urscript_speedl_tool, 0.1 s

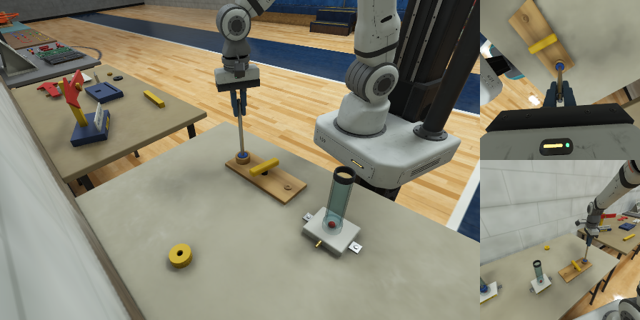R -24 329 650, 0 100 0, -98 0 -20, 11. Base. Camera 519, -4 61 79, 100 7 0

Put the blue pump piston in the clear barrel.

speedl(in_tool([0.000, 0.000, -0.031, 0.00, 0.00, 0.00]), a=5)
rq_move(255)
set_base([0.000, 0.000, 0.00])
